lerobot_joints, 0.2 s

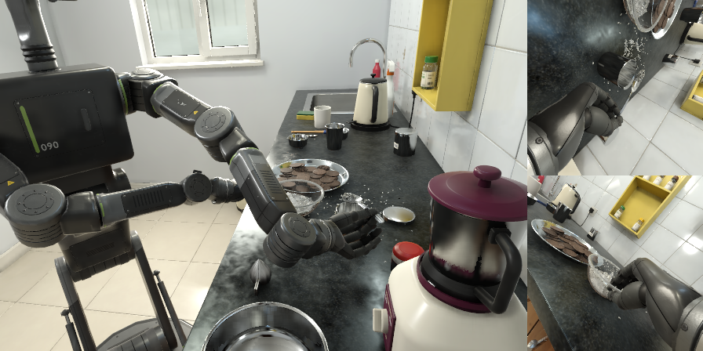R joints 60 -20 -93 66 -150 15 -147, 323 404 960, 10 57 -82, 15 80 58, 0, tips 15 41 124, 22 55 126, 4 57 125, -13 63 121, -27 52 109. L joints 80 13 -120 26 -131 93 88, 607 462 1030, 26 94 23, 38 -31 87, 0, tips 16 -40 123, 19 -53 120, 4 -46 117, -12 -73 122, -28 -75 109. Torso joints 369. Camera 980 -40 1410, -76 50 -42, 57 82 -6
{"right_j1.pos": 59.8, "right_j2.pos": -19.5, "right_j3.pos": -93.5, "right_j4.pos": 66.0, "right_j5.pos": -150.5, "right_j6.pos": 15.0, "right_j7.pos": -147.1, "right_grip.pos": 0, "right_thumb_x.pos": 15.3, "right_thumb_y.pos": 40.9, "right_thumb_z.pos": 123.9, "right_index_x.pos": 22.0, "right_index_y.pos": 54.8, "right_index_z.pos": 125.5, "right_middle_x.pos": 4.1, "right_middle_y.pos": 56.8, "right_middle_z.pos": 124.9, "right_ring_x.pos": -13.1, "right_ring_y.pos": 63.1, "right_ring_z.pos": 121.2, "right_little_x.pos": -27.4, "right_little_y.pos": 52.4, "right_little_z.pos": 108.8, "left_j1.pos": 80.1, "left_j2.pos": 12.7, "left_j3.pos": -120.5, "left_j4.pos": 26.4, "left_j5.pos": -131.0, "left_j6.pos": 93.0, "left_j7.pos": 88.3, "left_grip.pos": 0, "left_thumb_x.pos": 16.4, "left_thumb_y.pos": -39.7, "left_thumb_z.pos": 123.1, "left_index_x.pos": 18.9, "left_index_y.pos": -53.3, "left_index_z.pos": 120.4, "left_middle_x.pos": 4.2, "left_middle_y.pos": -45.7, "left_middle_z.pos": 117.3, "left_ring_x.pos": -12.2, "left_ring_y.pos": -72.6, "left_ring_z.pos": 121.6, "left_little_x.pos": -27.9, "left_little_y.pos": -75.2, "left_little_z.pos": 109.5, "t1.pos": 368.9}

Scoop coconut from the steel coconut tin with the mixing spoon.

{"right_j1.pos": 59.7, "right_j2.pos": -19.5, "right_j3.pos": -93.4, "right_j4.pos": 66.0, "right_j5.pos": -150.5, "right_j6.pos": 14.9, "right_j7.pos": -147.1, "right_grip.pos": 0, "right_thumb_x.pos": 16.4, "right_thumb_y.pos": 59.0, "right_thumb_z.pos": 116.9, "right_index_x.pos": 20.3, "right_index_y.pos": 41.0, "right_index_z.pos": 119.6, "right_middle_x.pos": 4.3, "right_middle_y.pos": 53.1, "right_middle_z.pos": 123.2, "right_ring_x.pos": -13.0, "right_ring_y.pos": 62.2, "right_ring_z.pos": 121.3, "right_little_x.pos": -27.3, "right_little_y.pos": 52.5, "right_little_z.pos": 108.9, "left_j1.pos": 80.0, "left_j2.pos": 12.7, "left_j3.pos": -120.5, "left_j4.pos": 26.4, "left_j5.pos": -131.0, "left_j6.pos": 93.0, "left_j7.pos": 88.2, "left_grip.pos": 0, "left_thumb_x.pos": 10.6, "left_thumb_y.pos": -67.4, "left_thumb_z.pos": 108.5, "left_index_x.pos": 20.1, "left_index_y.pos": -43.5, "left_index_z.pos": 115.8, "left_middle_x.pos": 5.7, "left_middle_y.pos": -37.2, "left_middle_z.pos": 112.0, "left_ring_x.pos": -12.2, "left_ring_y.pos": -72.5, "left_ring_z.pos": 121.6, "left_little_x.pos": -27.8, "left_little_y.pos": -76.0, "left_little_z.pos": 109.4, "t1.pos": 368.9}
